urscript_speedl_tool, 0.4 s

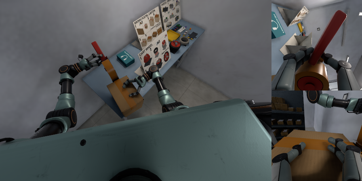R -58 611 293, -81 24 -53, -57 -13 81, 60, tips 0 -39 145, 12 38 146, -12 38 146. L -240 494 494, 84 -2 54, 12 -97 -22, 19, tips 0 16 145, 12 -15 145, -12 -25 147. Base. Camera 814, 0 90 43, 100 0 0

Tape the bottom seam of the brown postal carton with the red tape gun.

speedl(in_tool([0.000, 0.000, 0.000, 0.00, 0.00, 0.00]), a=5) # right
rq_move(127) # right
set_thumb([0.000, 0.000, 0.000]) # right
set_index([0.000, 0.000, 0.000]) # right
set_middle([0.000, 0.003, -0.001]) # right
speedl(in_tool([-0.012, -0.049, 0.001, 0.00, -0.01, -0.02]), a=5) # left
rq_move(248) # left
set_thumb([0.000, 0.000, 0.000]) # left
set_index([0.000, 0.003, 0.000]) # left
set_middle([0.000, 0.002, -0.001]) # left
set_base([0.000, 0.000, 0.000])
